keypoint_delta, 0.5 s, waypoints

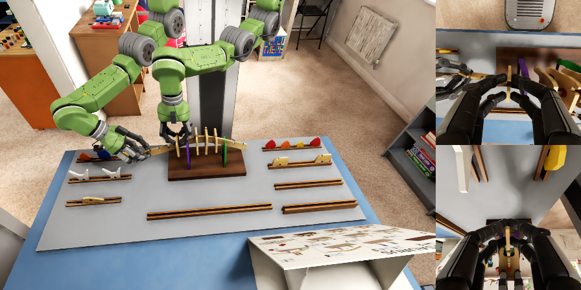R -235 613 508, 64 76 7, -11 0 99, 0, tips 18 -5 145, 18 4 145, -18 7 146, -18 -8 146. L -116 539 524, -2 100 -1, 99 2 12, 5, tips 18 12 146, 18 -10 146, -18 -10 146, -18 11 146. Base. Camera 698, 3 74 68, 100 -4 0

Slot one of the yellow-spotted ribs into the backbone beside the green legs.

R500500500t500524486i500467476m500463474r500535476 L523463500508500503492500495t500504500i500494500m500495500r500505500 B500500500
